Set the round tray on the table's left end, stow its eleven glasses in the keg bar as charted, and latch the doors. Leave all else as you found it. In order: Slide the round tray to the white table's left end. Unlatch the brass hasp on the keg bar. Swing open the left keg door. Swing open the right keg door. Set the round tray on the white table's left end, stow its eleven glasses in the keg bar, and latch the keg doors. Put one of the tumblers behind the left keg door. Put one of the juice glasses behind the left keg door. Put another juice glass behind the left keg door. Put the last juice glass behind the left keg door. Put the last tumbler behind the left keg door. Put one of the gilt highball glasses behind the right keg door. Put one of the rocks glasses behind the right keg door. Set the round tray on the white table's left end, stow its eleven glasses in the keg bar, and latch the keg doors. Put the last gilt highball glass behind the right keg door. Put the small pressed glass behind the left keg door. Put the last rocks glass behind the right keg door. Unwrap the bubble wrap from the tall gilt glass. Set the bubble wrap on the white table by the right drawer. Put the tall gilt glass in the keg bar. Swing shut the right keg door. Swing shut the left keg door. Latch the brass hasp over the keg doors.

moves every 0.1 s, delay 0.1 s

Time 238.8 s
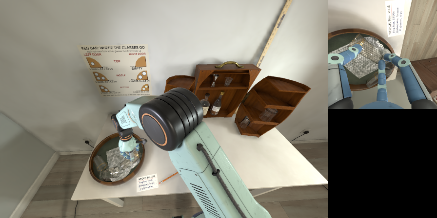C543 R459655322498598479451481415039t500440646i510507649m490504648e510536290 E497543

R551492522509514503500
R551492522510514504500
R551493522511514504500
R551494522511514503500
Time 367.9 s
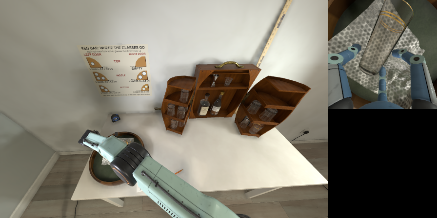C543 R417682344521595522542511410069t500440646i529517647m471517647e474593288 E497543

R504473499498499502500
R510478496495499504500t500512500
R518481493492498507500t500512500
R524483489489498510500t500503500i496498499m505497499
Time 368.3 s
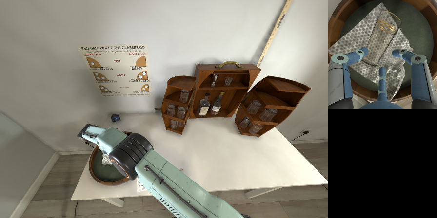C542 R421673342515598516544508411057t500459647i530517646m470518647e479576290 E497543

R529484486487498511500t500510498i483491495m517490495
R529486486488498511500t500503499i497499499m503498499
R518491492492499507500t500513497i490494496m510494496
Rt500500501i510505503m490506502
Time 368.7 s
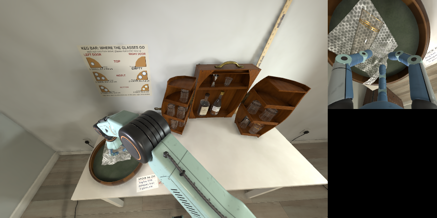C542 R431667337500600501546501411038t500467645i521512644m479512644e489557292 E497543

R500500500499500500500i509505503
hold
hold
hold
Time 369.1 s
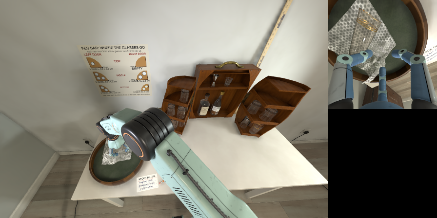C542 R432667337500600500546500411052t500466646i529517647m471517646e490557293 E497543

hold
hold
R500514494
R501526489
R501530488500501500500
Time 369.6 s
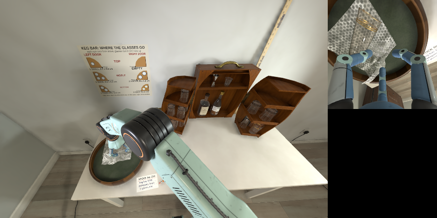C542 R432671335500600500546500411053t500465646i530517647m470518646e488559293 E497543

R500527490
R500522494
R500517497
R500515499m499499501
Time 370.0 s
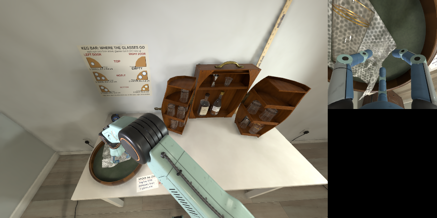C542 R432681332500600500545500411053t500465646i530517647m470518646e486564293 E497543

R500514499
R500513500
R500512500
R500508501
